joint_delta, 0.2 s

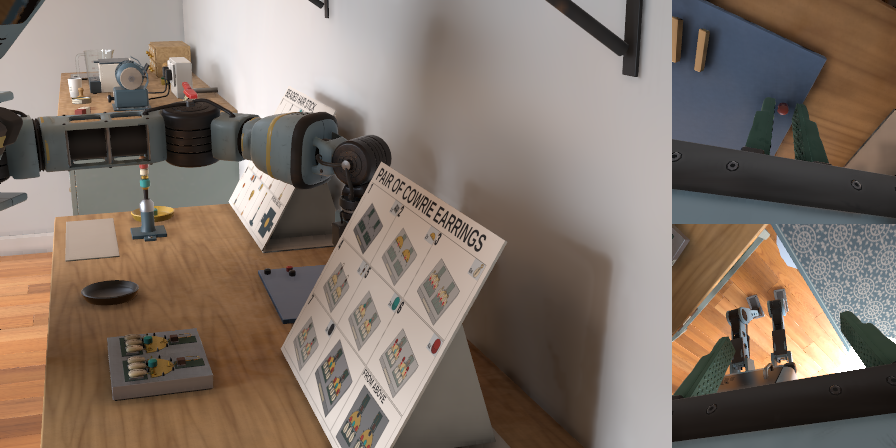R joints 149 52 -76 135 -50 102 -90, 289 -198 252, 0 0 -100, 0 -100 0, 110. L joints 121 36 -98 54 -84 86 -125, 657 356 36, 0 0 -100, 60 -80 0, 20. Torso joints 378. Base. Camera 982 -1059 530, -24 94 -26, 97 25 -2

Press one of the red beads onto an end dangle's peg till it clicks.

L493500499502498492502500 B500500500
